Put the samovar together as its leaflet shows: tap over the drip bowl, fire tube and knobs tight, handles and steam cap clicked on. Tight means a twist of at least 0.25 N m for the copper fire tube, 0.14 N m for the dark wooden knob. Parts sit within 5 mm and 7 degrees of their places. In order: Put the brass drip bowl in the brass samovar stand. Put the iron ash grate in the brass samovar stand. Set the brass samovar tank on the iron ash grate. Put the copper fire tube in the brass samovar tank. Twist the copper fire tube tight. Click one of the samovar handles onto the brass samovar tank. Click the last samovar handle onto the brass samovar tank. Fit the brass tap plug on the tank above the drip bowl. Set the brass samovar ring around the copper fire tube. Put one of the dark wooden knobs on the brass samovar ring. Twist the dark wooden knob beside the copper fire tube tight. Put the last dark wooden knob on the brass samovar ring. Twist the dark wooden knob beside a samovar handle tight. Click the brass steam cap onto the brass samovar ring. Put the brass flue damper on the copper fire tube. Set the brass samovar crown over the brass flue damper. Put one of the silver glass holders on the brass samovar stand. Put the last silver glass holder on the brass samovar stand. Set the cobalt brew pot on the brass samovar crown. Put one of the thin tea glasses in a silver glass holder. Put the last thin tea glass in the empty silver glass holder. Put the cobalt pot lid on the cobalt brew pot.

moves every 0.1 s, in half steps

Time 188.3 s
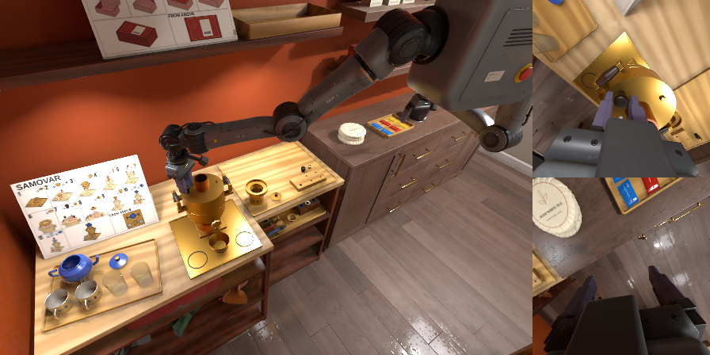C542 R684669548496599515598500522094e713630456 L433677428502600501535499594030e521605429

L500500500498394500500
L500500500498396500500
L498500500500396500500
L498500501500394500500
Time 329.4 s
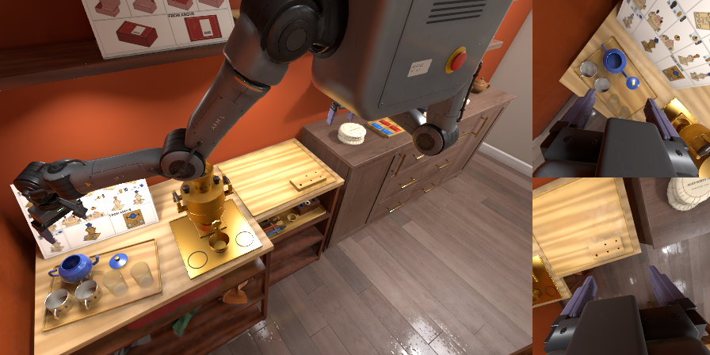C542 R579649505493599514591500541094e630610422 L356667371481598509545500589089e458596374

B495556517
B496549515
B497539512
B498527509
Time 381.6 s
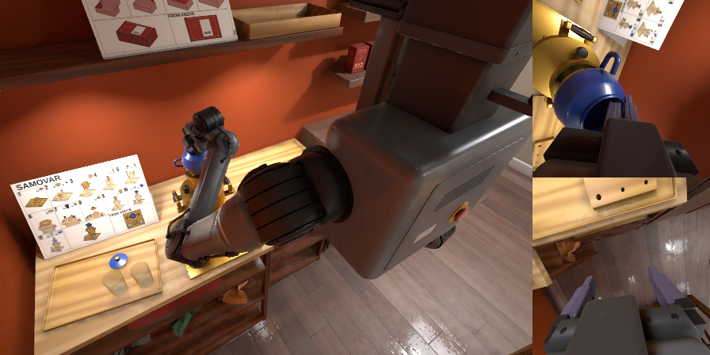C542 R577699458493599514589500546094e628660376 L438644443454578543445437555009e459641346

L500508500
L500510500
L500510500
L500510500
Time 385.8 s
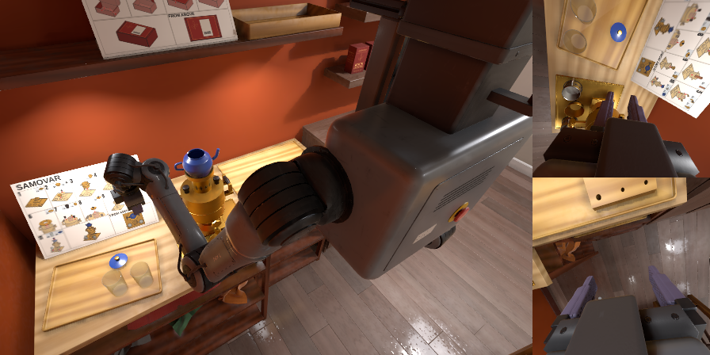C542 R577699458493599514589500546094e628660376 L399671396483596523444471577028e470650337

L456570437486506490500
L459570434486506490500
L461570433485504492500
L462570431485504492500
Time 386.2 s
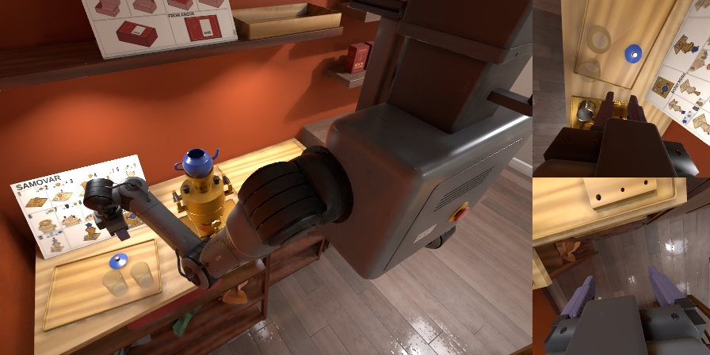C542 R577699458493599514589500546094e628660376 L390687382491599514445484582028e470650339

L464568431485506492500
L466566432485506492500
L469564433487504493500
L477550445491504494500
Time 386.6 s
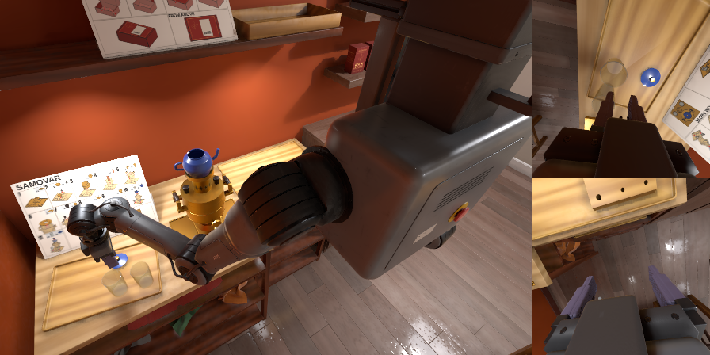C542 R577699458493599514589500546094e628660376 L383702367498600504448496585028e466647340

L485534461493502496500
L492518482
hold
L500498500
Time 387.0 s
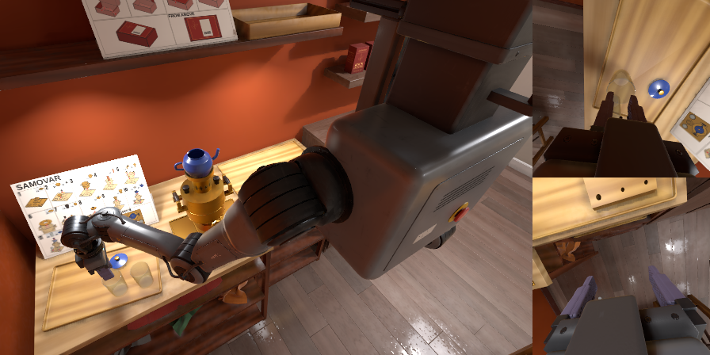C542 R577699458493599514589500546094e628660376 L381707361500600501449500586028e464646339

hold
L500500500500500500540
L500500500500500500540
L500500500500500500540
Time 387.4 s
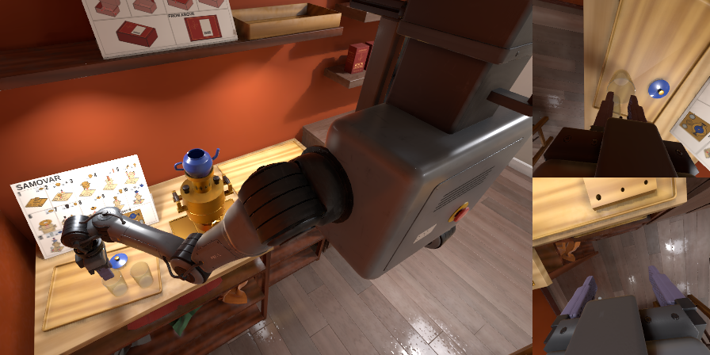C542 R577699458493599514589500546094e628660376 L381707361500600501449500586031e464646339

L500500500500500500540
L500500500500500500540
L500500500500500500529
hold
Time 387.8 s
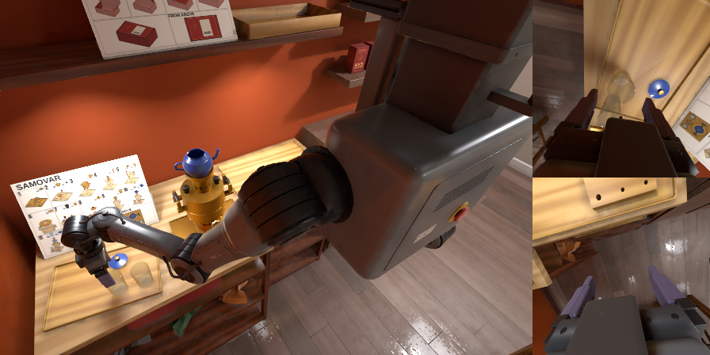C542 R577699458493599514589500546094e628660376 L381707361500600501449500586082e464646339

hold
L500502500
L498518500
L498534500498500501500
L500546500
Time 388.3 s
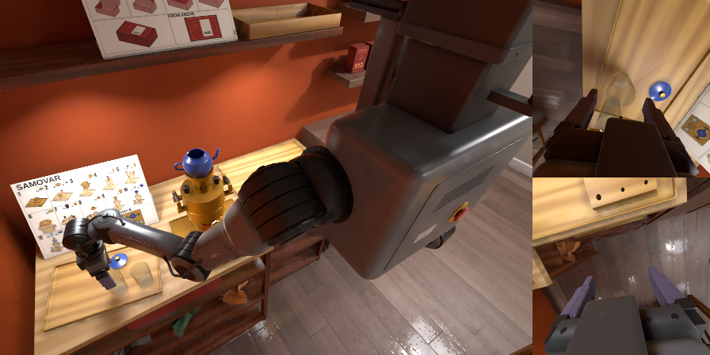C542 R577699458493599514589500546094e628660376 L380711361500600500449500586082e464646341

L502550499
L502540499
L500526500500502500500
hold
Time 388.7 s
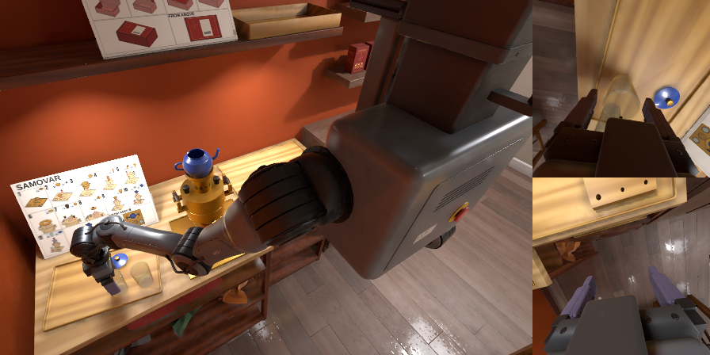C542 R577699458493599514589500546094e628660376 L381720361500600500449500586082e464645343

L498502500
hold
hold
L500500500500500500496
hold
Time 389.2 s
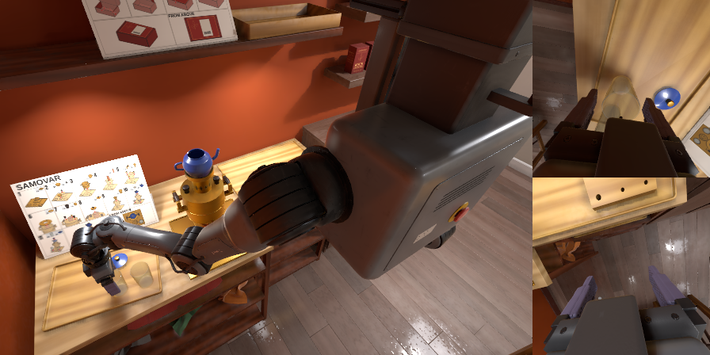C542 R577699458493599514589500546094e628660376 L380720361500600499450500586082e463645343

hold
L500500500500500500496
hold
L500500500500500500496
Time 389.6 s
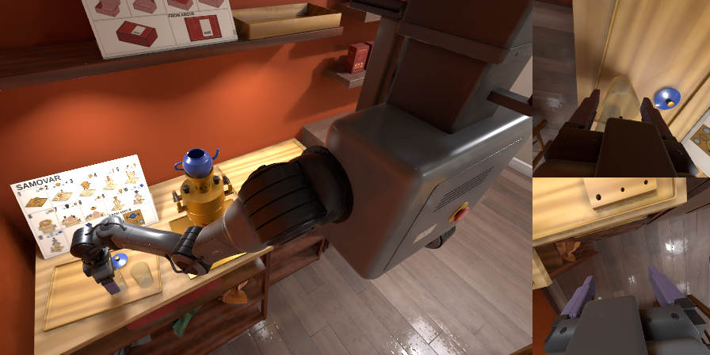C542 R577699458493599514589500546094e628660376 L380720361500600499450500586070e463645343

hold
L500500500500500500496
hold
L500500500500500500496
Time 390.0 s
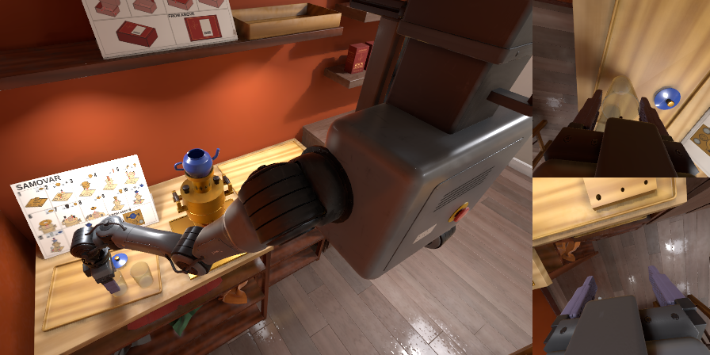C542 R577699458493599514589500546094e628660376 L380720361500600499450500586062e463645343

hold
L500500500500500500496
hold
L500500500500500500496
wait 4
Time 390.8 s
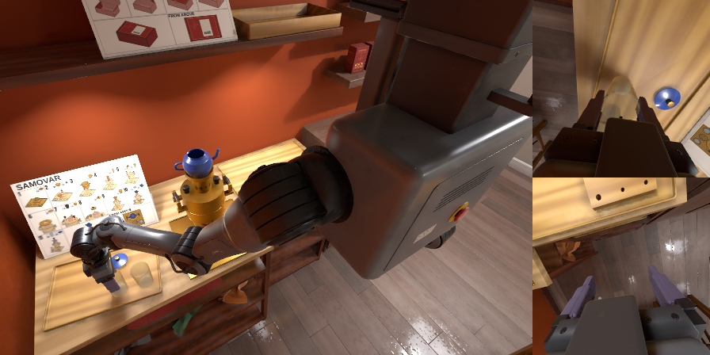C542 R577699458493599514589500546094e628660376 L380720361500600499450500586058e463645343

R500496500 L500496500e499492506
R500484500e500484500 L500484500e499480506
R500468500e500468500 L500466502e500468502
R500454500e501460502 L500452502e500462498
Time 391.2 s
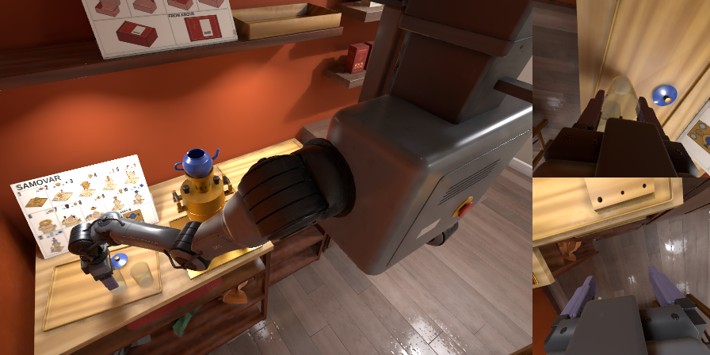C542 R577693458493599514589500546094e628656376 L380715361500600499450500586058e463641344

R500450500e503458505 L500448500e501460496
R500454502e501458502 L500454500e500460498
R500458502e500458500 L498458500e500458500
R500460500e500460500 L498458500e500458500
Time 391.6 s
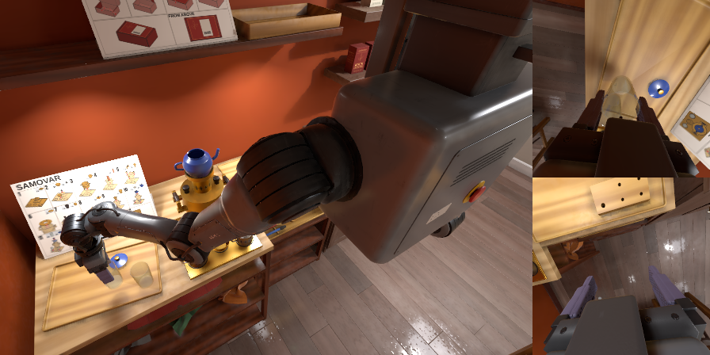C542 R577683458493599514589500546094e628647376 L380704361500600499450500586058e463632344

R498464500e499460498 L500462500e500460502
R500476500e496462493 L500476500e499460504
R500490500 L500490500
hold
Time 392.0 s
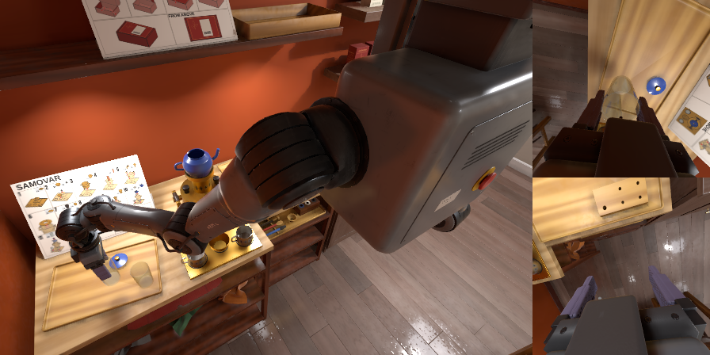C542 R577679458493599514589500546094e628640376 L380700361500600499450500586058e463624344

hold
L500498500
hold
L503494503
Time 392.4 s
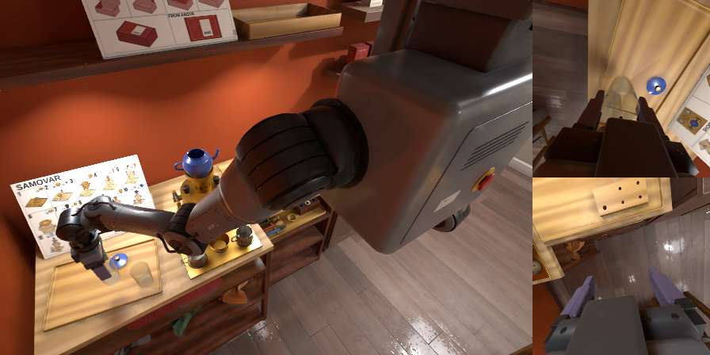C542 R577679458493599514589500546094e628640376 L381700361500600499449500586058e463624344

L512476509500502500500
L528462521500508500500
L551464535500516502500
L572472549500520502500
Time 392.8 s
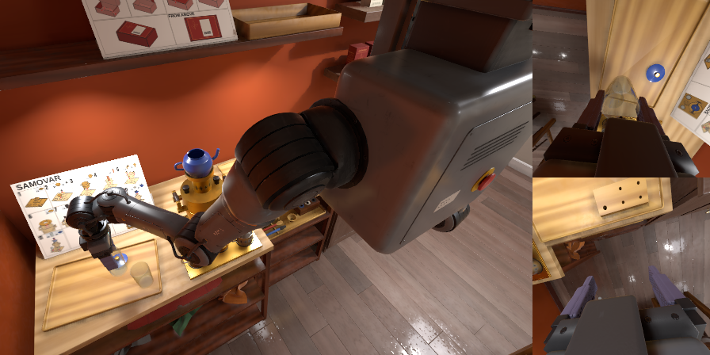C542 R577679458493599514589500546094e628640376 L389692367498600499457500590058e469629341

L588484553501524502500
L592490552501526502500
L597492547501526502500
L598492543501528502500
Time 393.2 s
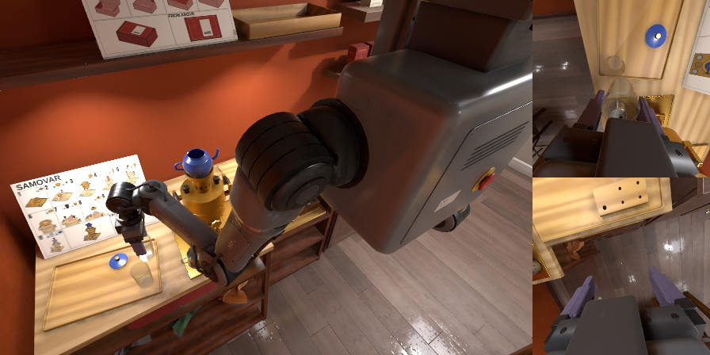C542 R577679458493599514589500546094e628640376 L410690378496600501476498597058e482636334

L602492538502528500500
L603492532502528500500
L603492524501530502500
L605492516501530502500
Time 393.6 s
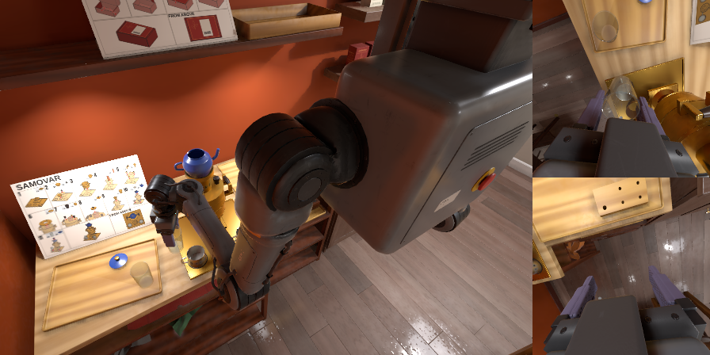C542 R577679458493599514589500546094e628640376 L433688385494600503498497600058e493640323

L607492508501530502500
L607492502503532503500
L606492496503532503500
L603492493502532500500
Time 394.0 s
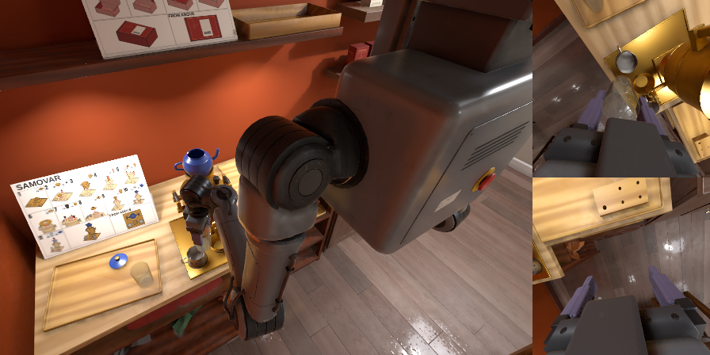C542 R577679458493599514589500546094e628640376 L457686385493600507522495597058e501640308

L584496494502530500500
L562500499502528500500
R500500500 L543506509500524500500
L528512521498522500500
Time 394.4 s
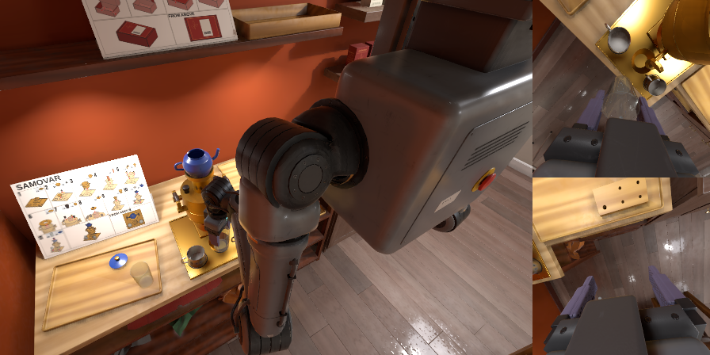C542 R577679458493599514589500546094e628640376 L470687385494599508541495591058e504639301

L519520538497526497500
L520526552497532497500
L522530561496534499500
L525534564494536499500
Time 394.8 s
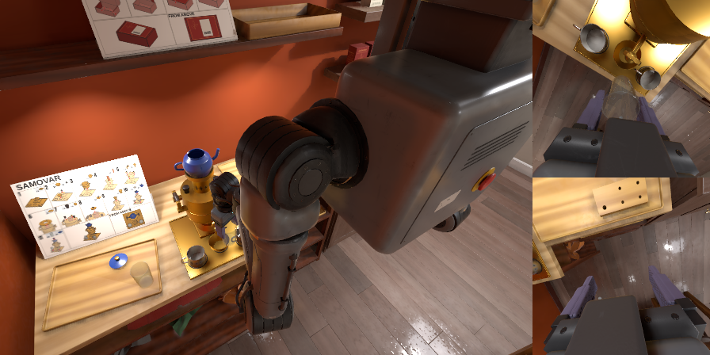C542 R577679458493599514589500546094e628640376 L474693397497600506562497578058e506641310

L527534565494536499500
L531534565496536499500
L534534562496536499500
L535530558494534499500
